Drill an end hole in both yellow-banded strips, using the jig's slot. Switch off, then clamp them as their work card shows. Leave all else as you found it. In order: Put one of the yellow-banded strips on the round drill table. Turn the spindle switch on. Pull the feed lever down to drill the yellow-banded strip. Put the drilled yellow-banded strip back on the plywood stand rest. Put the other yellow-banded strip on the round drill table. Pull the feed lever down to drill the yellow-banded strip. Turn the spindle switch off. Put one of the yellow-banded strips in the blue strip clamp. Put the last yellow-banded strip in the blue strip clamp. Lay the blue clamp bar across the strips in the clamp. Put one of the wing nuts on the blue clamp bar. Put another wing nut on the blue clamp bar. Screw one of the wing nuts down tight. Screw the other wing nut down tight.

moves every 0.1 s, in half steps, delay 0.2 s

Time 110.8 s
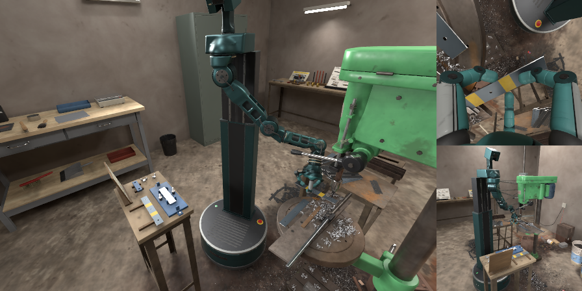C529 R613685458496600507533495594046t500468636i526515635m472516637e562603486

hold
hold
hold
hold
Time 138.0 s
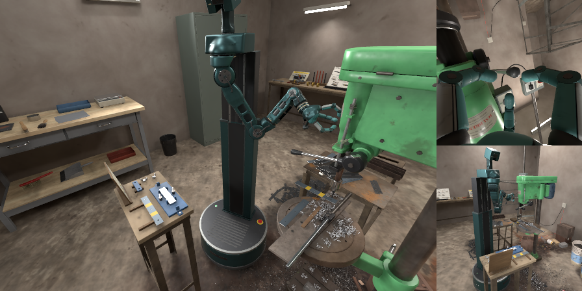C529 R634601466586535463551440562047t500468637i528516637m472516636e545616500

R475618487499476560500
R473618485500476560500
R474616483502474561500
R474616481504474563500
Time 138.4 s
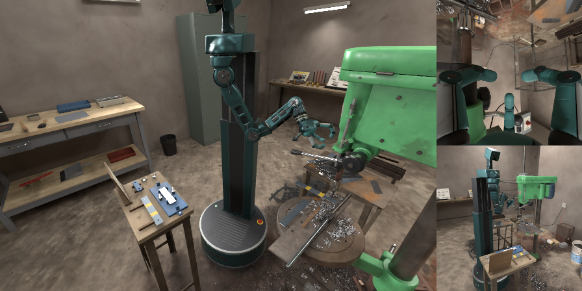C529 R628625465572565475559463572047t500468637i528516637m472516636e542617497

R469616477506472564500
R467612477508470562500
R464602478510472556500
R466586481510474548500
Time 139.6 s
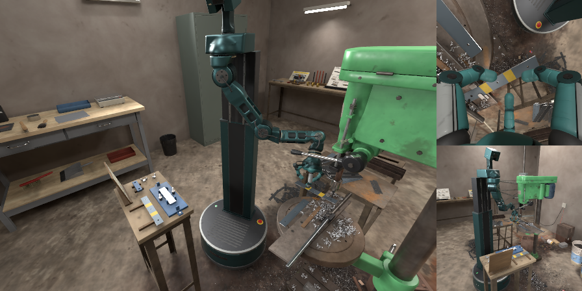C529 R611673456497600504536497593047t500468637i528516637m472516636e555609487

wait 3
R505512503
R510526509
R515540512500502500500
R515546512
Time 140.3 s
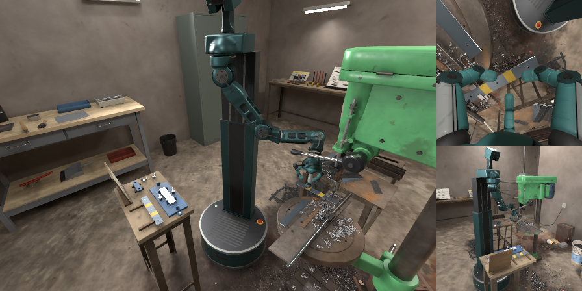C529 R611675456497600504536497593047t500468637i528516637m472516636e556608488

R511542507
R504532501t500502500i497498500m502499500
R500518500t500508500i492496500m507496500
Rt500511500i489494500m510494500
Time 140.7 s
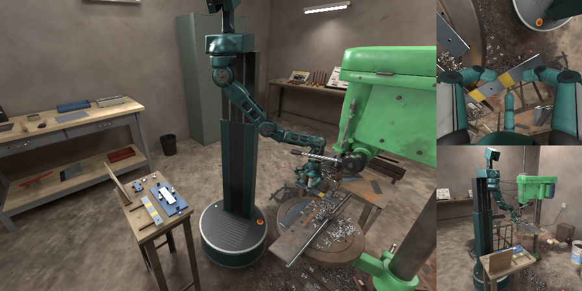C529 R614683458497600504537497593047t500468637i528516637m472516636e562603487

R500502500t500505500i496498500m505497500
Rt500502498i498499498m502499498
Rm503498496
Rm503498497
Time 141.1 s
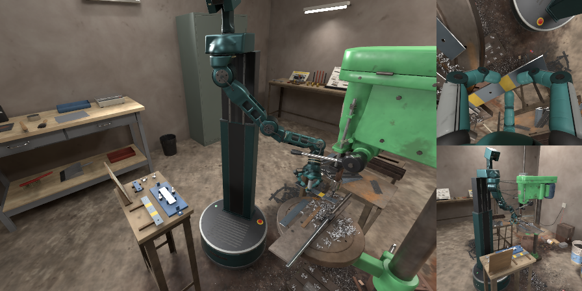C529 R614685458497600504537497593033t500475637i520511636m477513637e562603487

hold
R500500500
hold
hold
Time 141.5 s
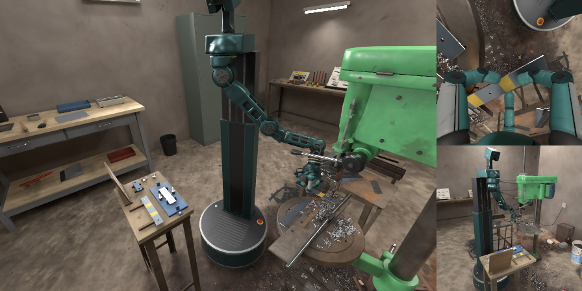C529 R614685458497600504537497593033t500475636i519511634m477513636e562603487

hold
hold
hold
hold
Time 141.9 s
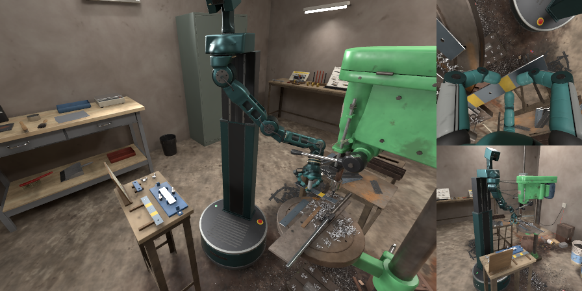C529 R614685458497600504537497593033t500475636i519511634m477513636e562603487

hold
R494500507497500497500
R487498517493500494500
R476498529493500496500
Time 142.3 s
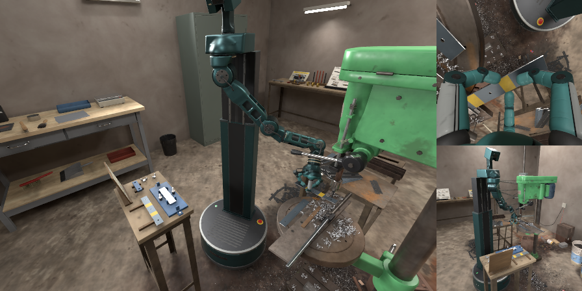C529 R614685458497600504537497593033t500475636i519511634m477513636e561604488

R469498537t500503499i498499500m504497498
R466498543499500498500
R463496546
R463486544t500504498m505497498
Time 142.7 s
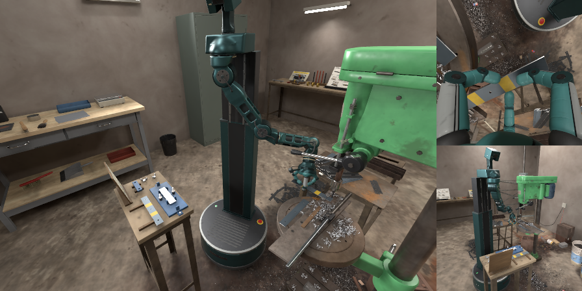C529 R608685466500600500537500593032t500475636i518510634m477513636e550613493

R468476541
R475472531
R482478520
R493488511
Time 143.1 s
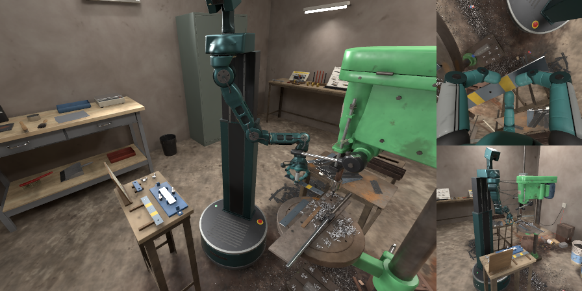C529 R601681475501600500537500593031t500475637i517510634m477513637e541618498

hold
hold
hold
R493498494499506498500
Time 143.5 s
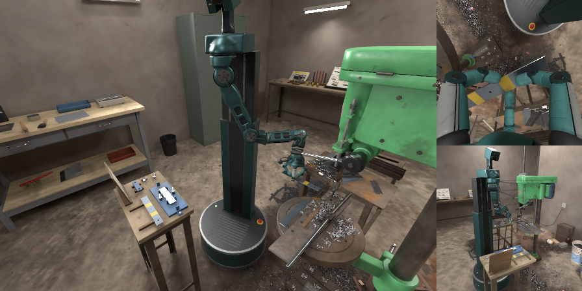C529 R600679476501600500537500593031t500475637i517510634m477513637e540618498

R485496486495512495500
R473494476492520490500
R466494466492528485500t500505498i500500501m505496497
R450496456491538481500
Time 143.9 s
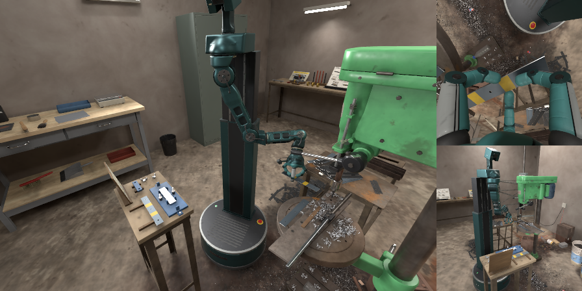C529 R597679473505600497544501590031t500475637i517510634m477513637e536620498

R436498446490548477500
R419504439491558473500
R407510436495566474500m505496497
R398522440500574475500m505496497
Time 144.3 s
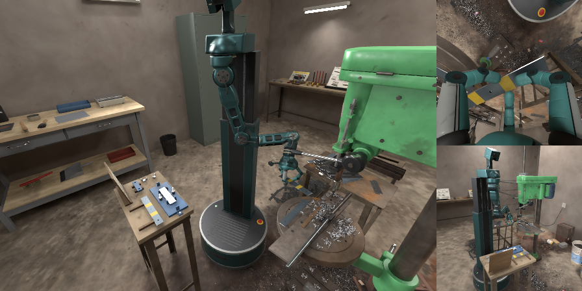C529 R587678463517598488568497573031t500475637i517510634m477513637e522624497

R399532446504578476500m505496497
R404540456510580480500m505495497
R408542463513580483500m505495497
R417540471514580485500m505495496
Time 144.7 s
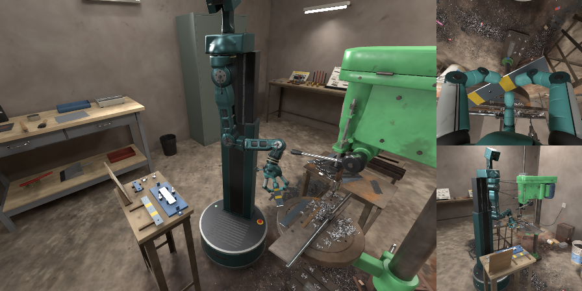C529 R566684450525594478594481527031t500475637i517510634m477513637e509625500

R422538475514580487500m505495496
R425534478512582487500m505495496
R430528481510582486500m505495497
R432522482509580488500m505495497
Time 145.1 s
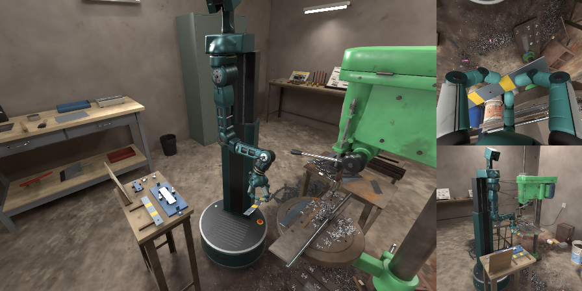C529 R546694443521594473586469460031t500475637i517510634m477513637e506625501

R435516480509580490500i501501501m505495497
R437512481507582489500m505495496
R439506482505582491500m505495496
R436500483504582493500m505495496
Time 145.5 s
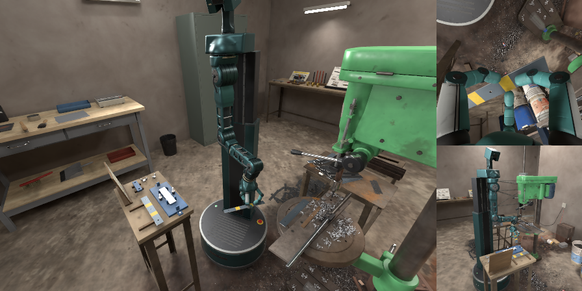C529 R533697440514594470551467420031t500475637i517510634m477513637e506625502

R434494482504582493500m505495496
R435490480502584492500m505495496
R435484480502582494500m505495496
R434476482502582494500m505495496
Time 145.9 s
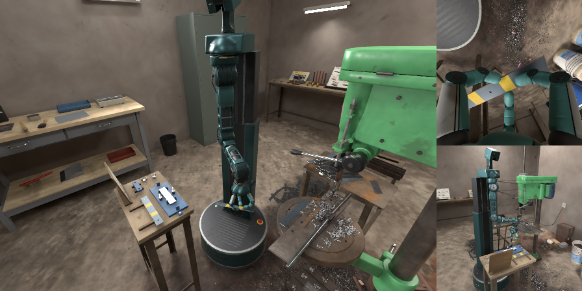C529 R517697435499595469485469406031t500475637i518510635m477513637e506625502

R430472481500582494500m505495496
R428466483500584494500m505495497
R423460486499582496500m505495497
R421452487497582495500m505495497
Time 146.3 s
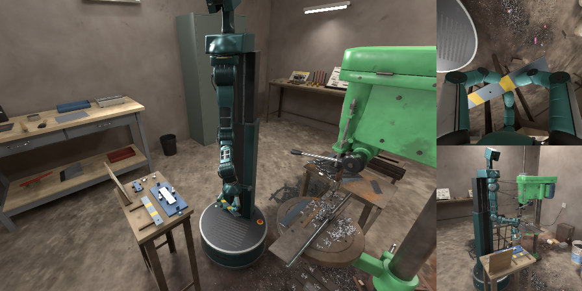C529 R502691432486595474432472433031t500475637i518510635m477513637e506625500

R418448488497582495500m505495496
R413442491497582495500m505495496
R410440497495584497500m505495496
R408438502495584497500m505495497
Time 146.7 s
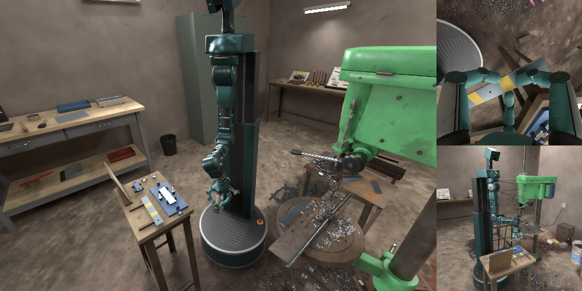C529 R484680429477596484404475485031t500475637i518510635m477513637e504625497

R407438508493582496500m505495497
R405442514493582494500m505495497
R404448520493582494500m505495496
R405454524491582494500m505495496
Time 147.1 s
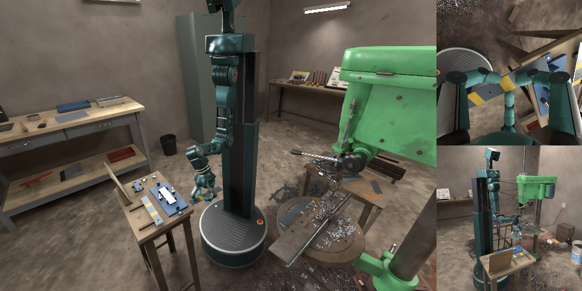C529 R463668431474597494413480545031t500475637i518510635m477513637e501625494

R405460530492582492500m505495496
R408470535490582489500m505495497
R410480536490582489500m505495497
R415494537490578489500m505495497
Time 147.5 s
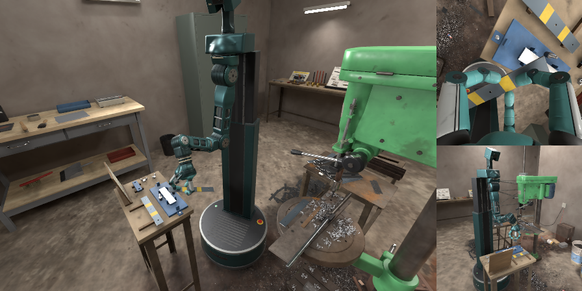C529 R445660437479598502448488584031t500475637i518510635m477513637e494624491

R425508540490574489500m505495496
R438524539493566488500m505495496
R451534535493556488500m505495496
R464536528494544490500m505495497
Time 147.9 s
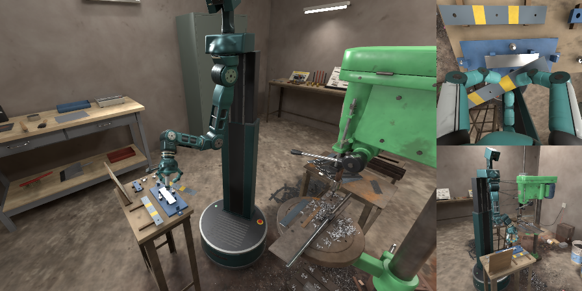C529 R428660445490599503501497600031t500475637i518510635m477513637e488623492

R473532522496534493500m505495497
R482524514499524496500m505495497
R489514510499516498500m505495497
R495506505m505495497
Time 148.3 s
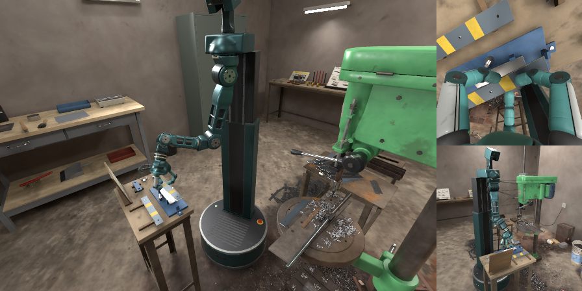C529 R420668451499600501534499594031t500475637i518510635m477513637e486623493

R499502502500502500500m505495497
Rm505495496
Rm505495496
Rm505495496
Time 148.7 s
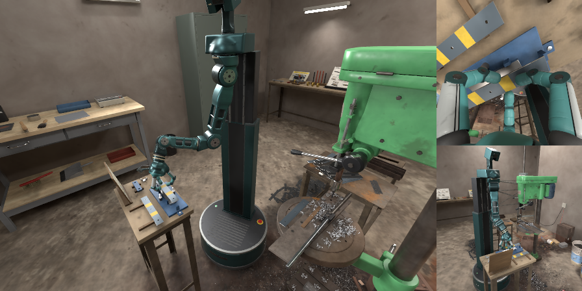C529 R420669451499600501537499593031t500475637i518510635m477513637e486623493

R502498501499500498500m505495497
Rm505495497
Rm505495497
Rm505495497
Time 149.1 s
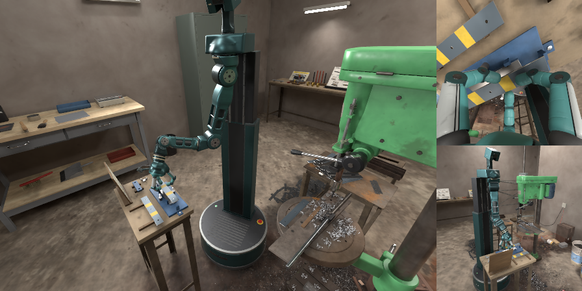C529 R420669451500600501537499593031t500475637i518510635m477513637e486623493

Rm505495497
R498500499m505495496
R498510499501500502500m505495496
R498522501501498504500m505495496
R499528502501498504500i500501500m505495497
R498526501501500504500i500501500m505495497
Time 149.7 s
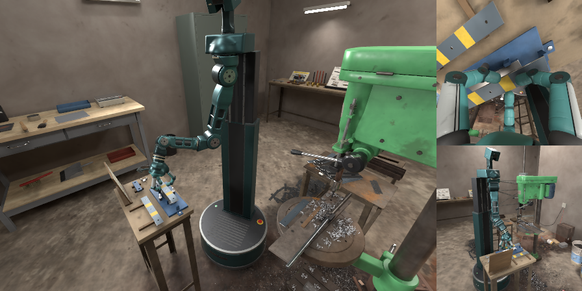C529 R420671452499600502536499593031t500475637i518510635m477513637e487623493

R498520499501500504500i500501500m505495497
R500516500503500503500m505495496
R500512500505500503500t500505497i499500500m505495497
R500508500505500505500i500500501m505495496
